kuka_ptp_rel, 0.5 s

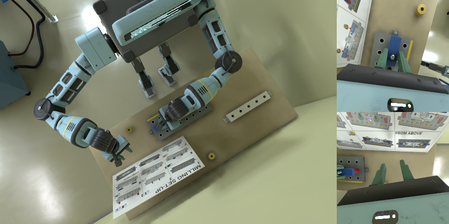R joints 83 74 -41 117 -100 87 24, 494 -390 133, 40 9 -91, 23 -97 0, 39. L joints 108 -1 -82 84 -96 72 -7, 456 -172 72, 1 -43 -90, -100 0 -1, 28. Torso joints 414. Base. Camera 558 -179 1199, -12 6 -99, 52 86 -2

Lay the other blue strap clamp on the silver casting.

L: PTP_REL {A1 -0.06, A2 -0.06, A3 -0.07, A4 -0.10, A5 -0.04, A6 -0.02, A7 -0.04}
L: GRIP(38.8)
